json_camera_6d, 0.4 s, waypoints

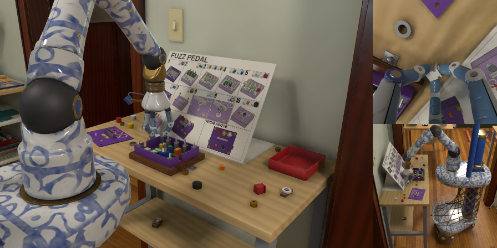R -96 35 1119, 0 94 34, 63 -26 73, 19, tips 0 -17 147, 16 8 146, -15 9 146. Base. Camera 432, 0 -94 -34
{"arm": {"position": [-0.096, 0.035, 1.119], "rotation": [-0.774, -0.213, 0.596, 0.633, -0.265, 0.728], "gripper": 0.019, "thumb": [0.000, -0.017, 0.147], "index": [0.016, 0.008, 0.146], "middle": [-0.015, 0.009, 0.146]}, "base": [0.000, 0.000, 0.000]}

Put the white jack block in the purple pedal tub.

{"arm": {"position": [-0.101, 0.000, 1.084], "rotation": [-0.834, -0.181, 0.521, 0.551, -0.280, 0.786], "gripper": 0.004, "thumb": [0.000, -0.011, 0.144], "index": [0.011, 0.006, 0.143], "middle": [-0.009, 0.005, 0.143]}, "base": [0.000, 0.000, 0.000]}
